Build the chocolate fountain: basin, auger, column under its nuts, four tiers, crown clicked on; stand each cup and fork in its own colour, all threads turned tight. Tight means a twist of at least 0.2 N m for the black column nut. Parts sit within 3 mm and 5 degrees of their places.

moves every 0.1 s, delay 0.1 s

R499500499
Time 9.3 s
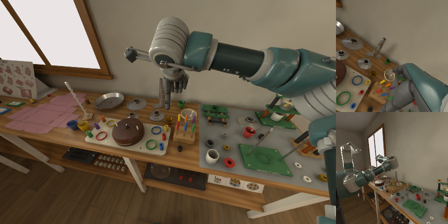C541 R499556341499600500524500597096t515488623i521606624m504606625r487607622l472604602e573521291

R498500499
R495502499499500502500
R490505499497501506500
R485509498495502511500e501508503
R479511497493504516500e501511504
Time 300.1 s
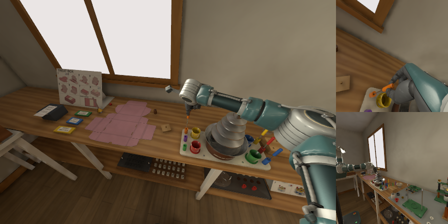C541 R527599367500600500545500589001t516535624i516558625m507545563r490543556l478542551e581549293

R498510497503500497500
R498512498
R500517499
R500519499
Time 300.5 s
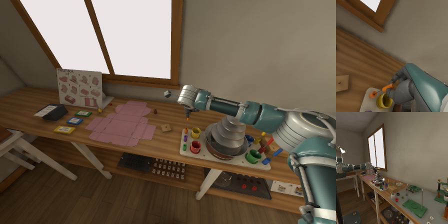C541 R527603367503600503545496589001t516535624i516558625m507545563r490543556l478542551e581550293

R499521499
R498521499
R498513499e498505501
hold
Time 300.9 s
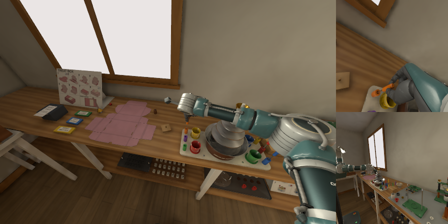C541 R527612367503600503545496589001t516535624i516558625m507545563r490543556l478542551e581556293

hold
R499500499
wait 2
R499500500
R500501500
hold
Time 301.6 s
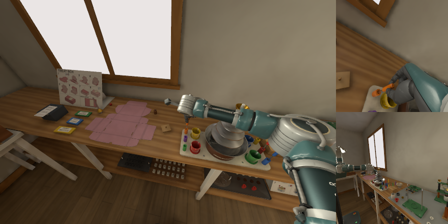C541 R527613367503600503545496589001t516535624i516558625m507545563r490543556l478542551e581556293

hold
Rt501505499i501495499
Rt500499500i500499500
Ri500501500
Rt500498500i500501500
Rt500498500i500502500
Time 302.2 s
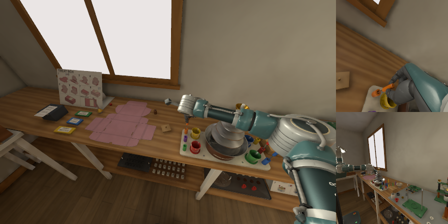C541 R527613367503600503545496589004t516534624i516560625m507545563r490543556l478542551e581556293

Rt500497500i499503500
Rt500492500i499509500m500500502r500498504l500499503
Rt499492500m500499507r500499503
Rm500500505r500498507l501498506
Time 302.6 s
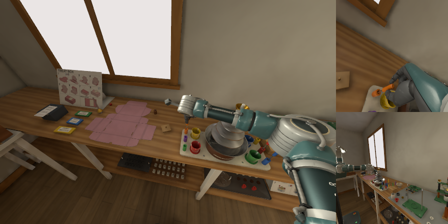C541 R527613367503600503545496589012t516528624i515566625m507544564r490542558l478541552e581556293

Rt500497500i500503500m499500506l500499503
Rm499500502r500500504l501498503
Rm500500502r500500502l501499503
R499493499m500500502r500500502
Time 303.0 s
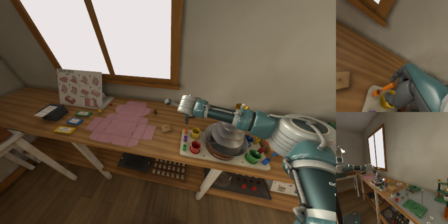C541 R527613367503600503545496589018t515524624i515570625m506544571r490541564l478539557e581556293

R499483499
R507476501m500500502r500500501l500500501
R522476504499500500500m500500502
R538478507e520488486
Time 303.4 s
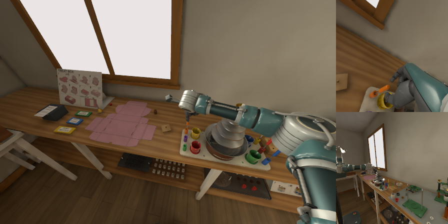C541 R529606367503600503545496589018t515524624i515571625m506544573r490541565l479539559e582553292

R548480508e524488482
R551482508500500501500
R551483508499500501500
R551483508
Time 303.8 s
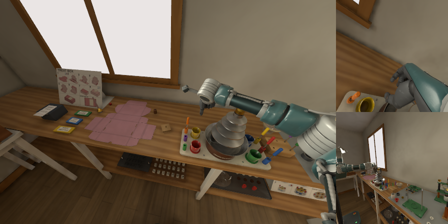C541 R549597371502600502545497589018t515524624i515571625m506544574r490541566l479539559e591548286

R551483507
R552486505500500500500e516496484
R553488502e516496483
R554491497500500500500e517498480
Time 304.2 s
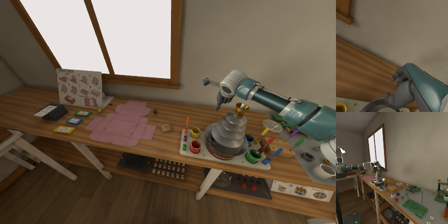C541 R573592374501600501545499589018t515524624i515571625m506544574r490541566l479539559e600547276

R554495492e517500479
R553499488
R552501485500500500500
R551504483
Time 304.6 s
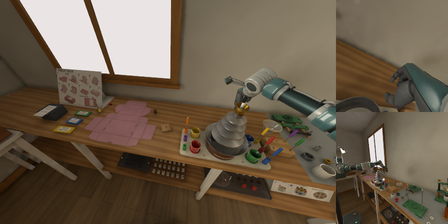C541 R593590371501600501545499589018t515524624i515571625m506544574r490541566l479539559e606546269

R551504482
R550505481
R551505480499501500500e511504477
R551505480e509503480
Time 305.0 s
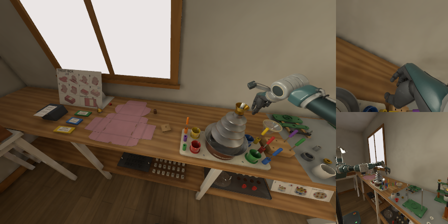C541 R614592364500600501545499589018t515524624i515571625m506544574r490541566l479539559e612549259

R551505480500500500500e508503482
R550506480e506504485
R550505480e505504488
R550504480e504505492
